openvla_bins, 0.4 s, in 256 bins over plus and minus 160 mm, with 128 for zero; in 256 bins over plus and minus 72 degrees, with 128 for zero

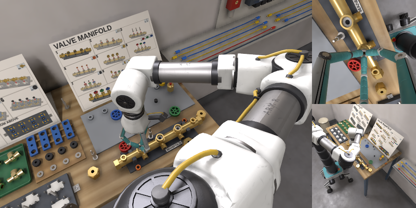R -55 145 753, 3 61 79, -46 71 -53, 7, tips 0 -9 198, 9 6 199, -8 5 199. Base. Camera 769, -3 -59 -81

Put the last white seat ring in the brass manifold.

128 128 128 128 129 129 0 128 124 129 132 131 129 124 130 129 128 128 128
